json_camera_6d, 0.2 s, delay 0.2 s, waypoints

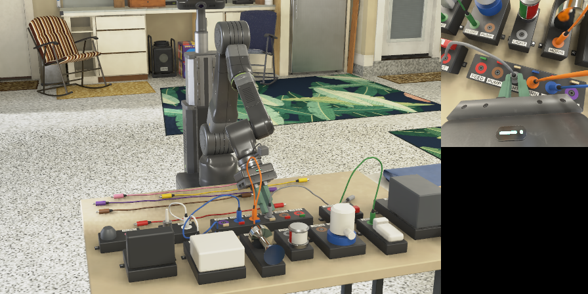R 131 171 1663, 34 92 -21, -82 18 -55, 13. Base. Camera 710, -1 -95 -30
{"arm": {"position": [0.131, 0.171, 1.663], "rotation": [0.464, -0.357, -0.810, -0.819, 0.176, -0.546], "gripper": 0.013}, "base": [0.000, 0.000, 0.000]}

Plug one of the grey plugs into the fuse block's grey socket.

{"arm": {"position": [0.131, 0.184, 1.668], "rotation": [0.467, -0.345, -0.814, -0.817, 0.184, -0.546], "gripper": 0.000}, "base": [0.000, 0.000, 0.000]}
